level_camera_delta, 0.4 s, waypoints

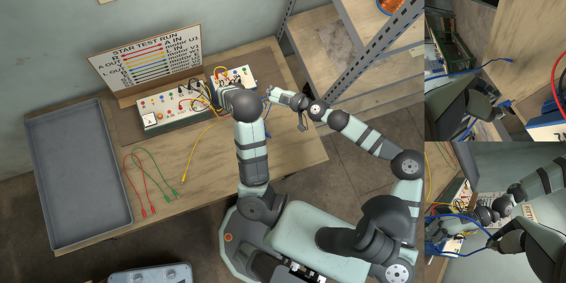R 204 1113 451, -19 76 62, -95 -30 7, 0, tips 12 35 105, 14 42 105, 5 37 53, -9 36 47. L 179 1264 473, 27 76 59, -62 -33 71, 13, tips 13 -21 104, 13 -58 105, 5 -37 62, -8 -34 55. Base. Camera 2268, 0 97 24, 100 0 0

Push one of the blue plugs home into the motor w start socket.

R500500500501500500501t503516494i503486494m500500500r500499501 L514506512500500499501t500501500i500501500m501500500r500500500 B500500500
